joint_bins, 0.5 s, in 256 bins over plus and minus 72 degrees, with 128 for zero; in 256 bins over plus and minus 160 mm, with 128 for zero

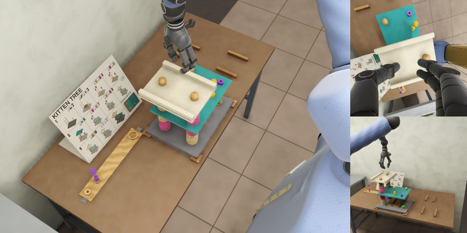R joints 125 37 -124 108 -74 26 -15, 719 -242 484, -8 -3 -100, -98 18 8, 42, tips 0 -33 176, 15 31 178, -15 32 178. Torso joints 792. Base. Camera 112 474 1501, 37 -42 -83, -76 -65 -1

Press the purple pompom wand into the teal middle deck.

117 112 133 121 135 124 141 71 128 128 128 128 128 128 128 128 128 128 128 128 128
